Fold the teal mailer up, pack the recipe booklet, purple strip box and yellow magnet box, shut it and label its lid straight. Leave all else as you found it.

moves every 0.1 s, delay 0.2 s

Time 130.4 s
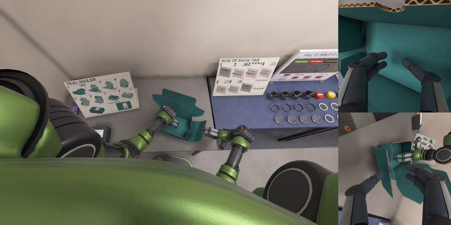C567 R561714304417548529455412516046t500468646i512531646m488531647e550652222 L510742327540591487414542530031t500524645i512475647m488476646e455653265

R494542502t500498501
R481531507499500498500m500503501
R471518511
R465508514499500497500t500499500
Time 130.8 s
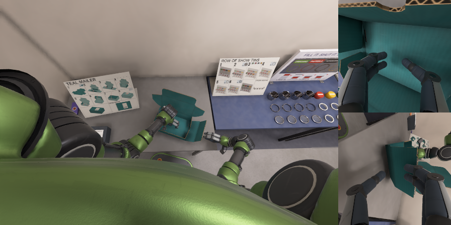C567 R564729302412536532466407512041t500471645i512529646m488528647e554653231 L509742327540591487414542530032t500524645i512475647m488476646e454653265

R463501515499501497500
R463497515498501495500
R464493514497500491500m500501500
R466490513495500487500
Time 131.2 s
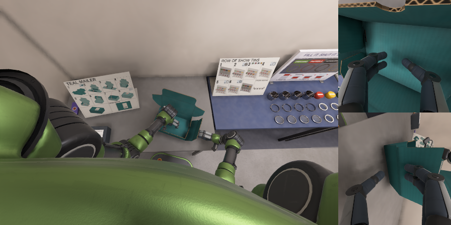C567 R552732306414540531462408514043t500469646i512529646m488529647e554653228 L510742327540591487414542530032t500524645i512475647m488476646e454653265

R468489512494500483500
R470490512492500479500
R472493511491500476500m500501500
R475496511491500475500
